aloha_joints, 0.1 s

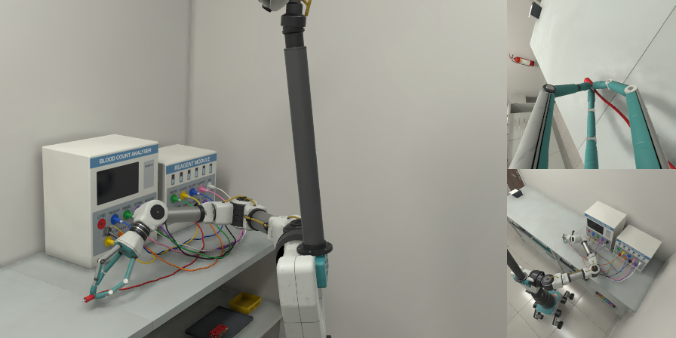R joints 89 58 -77 102 -70 48 -32, 634 -43 943, 32 72 -61, -24 -57 -79, 4, tips 0 -7 198, 8 4 199, -8 4 199. Torso joints 220. Base. Camera -3 1280 1660, 15 -96 -23, -98 -17 6
[1.556, 1.004, -1.350, 1.774, -1.230, 0.833, -0.565, 0.03, 0.000, -0.007, 0.198, 0.008, 0.004, 0.199, -0.008, 0.004, 0.199, 0.220, 0.000, 0.000, 0.000]

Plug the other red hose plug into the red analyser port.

[1.632, 1.107, -1.375, 1.915, -1.413, 0.776, -0.228, 0.00, 0.000, 0.002, 0.195, -0.005, -0.003, 0.193, 0.006, -0.003, 0.193, 0.220, 0.000, 0.000, 0.000]
